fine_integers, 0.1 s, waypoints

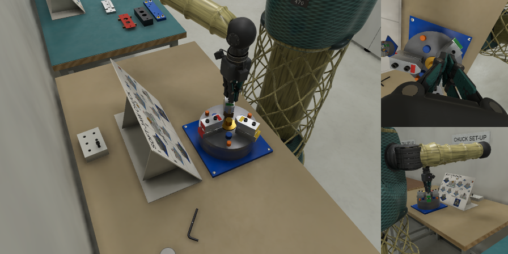R 540 -47 179, 1 1 -100, -88 47 0, 3. Base. Camera 1197 246 832, -53 -37 -76, -58 81 1
54028,-4730,17858,-16080,26875,24,323,0,0,0

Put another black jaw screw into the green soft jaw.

54044,-4793,16893,-15951,26938,26,0,3,1,-3
